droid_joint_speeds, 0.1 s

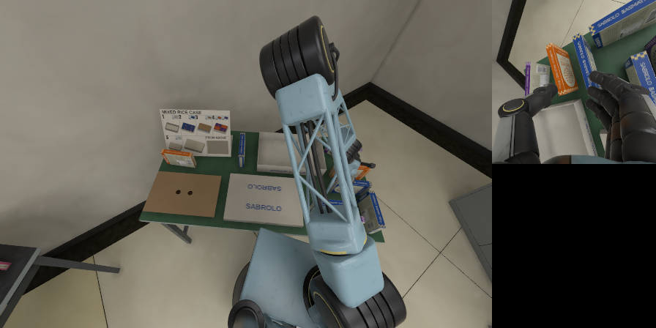R joints -43 49 -49 131 -49 -9 -106, 633 -103 228, 35 -40 -85, -89 12 -43, 55, tips 0 -43 176, 30 35 178, 0 35 178, -30 35 178. Torso joints 727. Base. Camera 7 225 1019, 52 17 -83, 32 -95 0

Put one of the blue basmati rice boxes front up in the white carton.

[0.21, 0.13, 0.28, -0.22, -0.50, 0.55, -0.31, 0.68, 0.000, 0.012, 0.000, 0.000, 0.000, 0.000, 0.000, 0.000, 0.000, 0.000, 0.000, 0.000, 0.000, 0.000, 0.000, 0.00]
